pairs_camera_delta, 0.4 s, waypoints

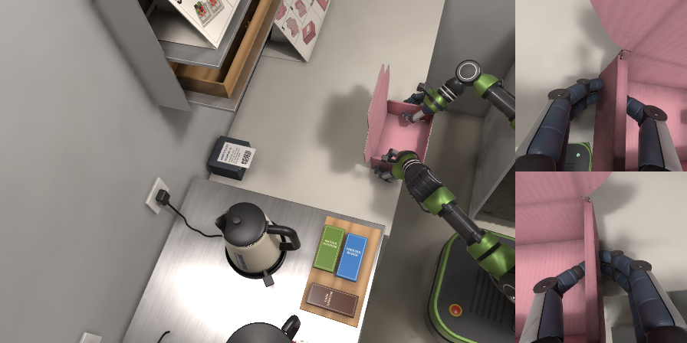R 508 -211 1554, -54 14 83, 34 -87 37, 4, tips 0 -17 142, 12 3 145, -12 3 145. L 403 -13 1475, -36 6 93, 30 -94 17, 5, tips 0 15 141, 12 -5 145, -12 -8 145. Base. Camera 1386, -16 -44 -88

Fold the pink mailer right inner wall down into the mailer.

R: position x=-17 y=+3 z=+2 rotation rx=-2.1 ry=+4.0 rz=-2.2 grip=-3 thumb thumb_x=+0 thumb_y=+11 thumb_z=-4 index index_x=+0 index_y=-16 index_z=-8 middle middle_x=+0 middle_y=-15 middle_z=-8 | L: position x=-13 y=-8 z=+6 rotation rx=-10.3 ry=-6.8 rz=+4.5 grip=-5 thumb thumb_x=+0 thumb_y=-11 thumb_z=-5 index index_x=+0 index_y=+12 index_z=-5 middle middle_x=+0 middle_y=+17 middle_z=-7 | base forward=+0 left=+0 turn_left=+0.0
